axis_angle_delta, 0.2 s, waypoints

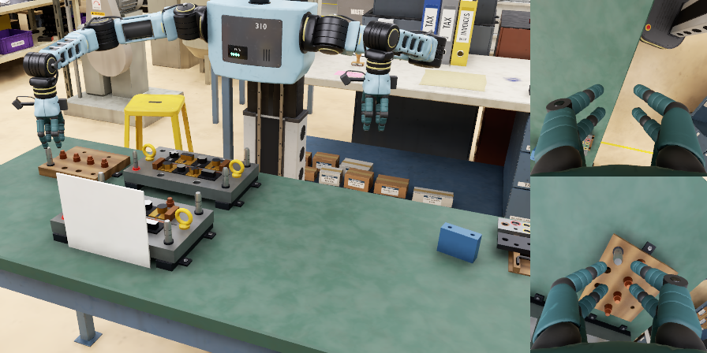R 511 -450 102, 0 0 -100, -86 -50 0, 31, tips 18 -23 131, 19 24 131, -19 23 131, -19 -24 131. L 308 422 219, 0 1 -100, -95 -30 0, 38, tips 19 27 131, 19 -27 131, -19 -27 131, -19 28 131. Base. Camera 1655 651 717, -84 -33 -44, -37 93 1

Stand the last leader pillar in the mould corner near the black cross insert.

right position: 0.0 0.0 -0.8; rotation: 0.01 0.12 -0.99 0.5; index: 0.0 0.0 0.0; middle: 0.0 0.0 0.0; ring: 0.0 0.0 0.0
left position: 0.0 0.0 0.0; gripper: 3.9; index: 0.0 0.0 -0.1; middle: 0.0 0.0 0.0; ring: 0.0 0.0 0.0
base: 0.0 0.0 0.0
